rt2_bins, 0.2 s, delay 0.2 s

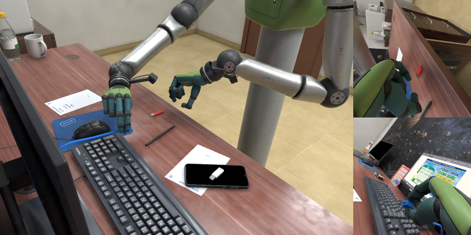R 638 189 100, 19 70 -69, 20 66 73, 6, tips 15 35 124, 24 55 125, 6 56 125, -10 43 55, -22 42 51. L 434 69 58, 58 20 -79, -33 94 0, 17, tips 17 -25 106, 17 -69 107, 6 -44 74, -10 -40 66, -21 -39 59. Camera 761 808 558, -33 -76 -56, -92 38 4

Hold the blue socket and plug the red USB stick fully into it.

0 128 128 128 128 128 128 255 128 128 128 128 128 128 128 128 128 128 128 128 128 128 128 139 113 117 129 127 127 211 128 128 128 128 128 128 128 128 128 128 128 128 128 128 128
